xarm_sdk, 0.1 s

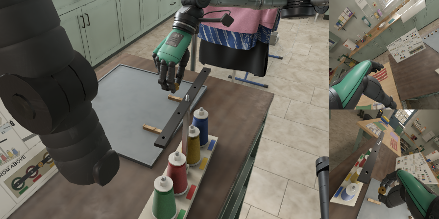R 511 -61 201, 2 1 -100, 28 96 2, 17, tips 15 31 124, 24 64 125, 7 62 125, -10 41 57, -22 41 51. L 416 502 564, 0 1 -100, -100 0 0, 96, tips 15 12 123, 21 -106 124, 4 -106 125, -13 -107 122, -28 -104 102. Base. Camera 316 548 621, 27 -74 -62, -94 -34 -1
right.set_servo_cartesian([511.1, -61.4, 201.3, 179.1, 0.7, 163.6])
right.set_gripper_position(150)
right.move_thumb(15.0, 31.1, 124.3)
right.move_index(24.1, 63.9, 125.4)
right.move_middle(6.6, 62.2, 124.7)
right.move_ring(-9.6, 41.5, 56.8)
right.move_little(-21.7, 41.3, 51.3)
left.set_servo_cartesian([415.7, 502.4, 564.0, -180.0, 0.6, -90.1])
left.set_gripper_position(850)
left.move_thumb(15.0, 12.0, 123.1)
left.move_index(21.1, -105.7, 124.2)
left.move_middle(4.0, -106.2, 125.3)
left.move_ring(-12.5, -106.9, 121.5)
left.move_little(-28.1, -104.4, 102.2)
base.move(0.0, 0.0, 0.0)

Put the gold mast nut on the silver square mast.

right.set_servo_cartesian([501.1, -43.2, 229.2, 179.1, 0.7, 173.0])
right.set_gripper_position(21)
right.move_thumb(16.7, 45.2, 120.2)
right.move_index(22.7, 55.3, 122.7)
right.move_middle(6.3, 57.2, 122.8)
right.move_ring(-10.6, 42.3, 55.9)
right.move_little(-21.4, 41.3, 51.3)
left.set_servo_cartesian([415.7, 502.5, 564.0, -180.0, 0.5, -90.1])
